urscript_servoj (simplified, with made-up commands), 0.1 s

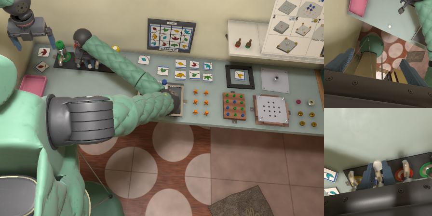R joints 31 34 -48 107 46 -101 61, 671 -159 921, -1 0 -100, 17 99 0, 20. L joints 164 -2 -140 135 -17 33 -126, 444 -36 1347, 0 0 -100, 0 -100 0, 110. Torso joints 897. Camera -303 -366 2200, 47 -10 -88, -11 -99 6
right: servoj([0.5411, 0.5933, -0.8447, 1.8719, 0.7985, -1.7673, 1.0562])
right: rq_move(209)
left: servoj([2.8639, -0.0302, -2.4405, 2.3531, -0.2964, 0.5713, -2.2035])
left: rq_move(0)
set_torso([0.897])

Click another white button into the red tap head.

right: servoj([0.6133, 0.5289, -0.8461, 1.7869, 0.8029, -1.7919, 1.0342])
right: rq_move(230)
left: servoj([2.8649, -0.0307, -2.4390, 2.3539, -0.2956, 0.5710, -2.2027])
